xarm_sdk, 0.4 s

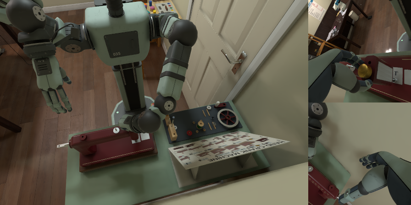R 439 -187 478, 0 0 -100, 100 0 0, 81, tips 13 -10 103, 18 89 104, 3 90 105, -11 90 102. L 476 -38 239, 1 -1 -100, 66 75 0, 37, tips 11 -16 104, 20 -66 105, 6 -64 105, -8 -34 54. Base. Camera 750 -7 849, -52 13 -85, 24 97 0
right.set_servo_cartesian([438.9, -186.5, 477.6, -179.8, -0.1, 90.0])
right.set_gripper_position(850)
right.move_thumb(12.5, -10.3, 103.3)
right.move_index(17.8, 89.0, 104.3)
right.move_middle(3.3, 89.6, 105.3)
right.move_ring(-10.5, 89.9, 102.2)
left.set_servo_cartesian([476.4, -38.2, 238.6, -179.9, 0.7, 138.4])
left.set_gripper_position(390)
left.move_thumb(11.4, -15.7, 104.0)
left.move_index(19.8, -66.0, 105.2)
left.move_middle(5.6, -64.5, 104.5)
left.move_ring(-8.0, -34.1, 53.5)
base.move(0.0, 0.0, 0.0)

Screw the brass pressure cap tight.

right.set_servo_cartesian([437.2, -185.9, 478.3, -179.9, 0.0, 90.0])
left.set_servo_cartesian([474.8, -37.0, 240.1, -179.6, 0.3, 179.1])
left.set_gripper_position(470)
left.move_thumb(13.1, -10.7, 104.0)
left.move_index(20.0, -68.2, 105.2)
left.move_middle(5.5, -68.1, 104.7)
left.move_ring(-8.0, -34.1, 55.8)
base.move(-0.1, 0.2, 0.0)
